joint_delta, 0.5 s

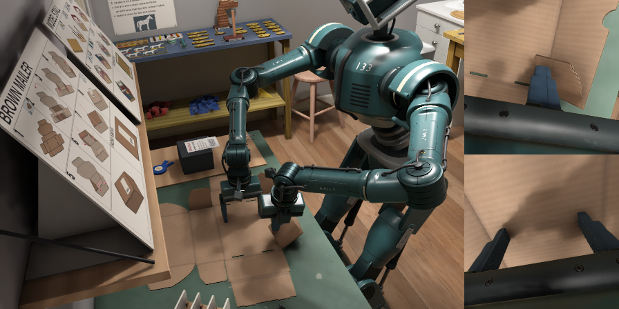R joints 82 4 -106 68 88 -72 -12, 489 19 15, 0 0 -100, 98 -21 0, 96. L joints 78 50 -95 105 88 -61 -52, 446 156 58, 5 -33 -94, -97 23 -13, 0. Torso joints 371. Base. Camera 850 1035 884, -28 -81 -52, -93 37 -9

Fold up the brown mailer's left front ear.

R481494490481492516496501 L490501489544464514552501 T498 B500500500
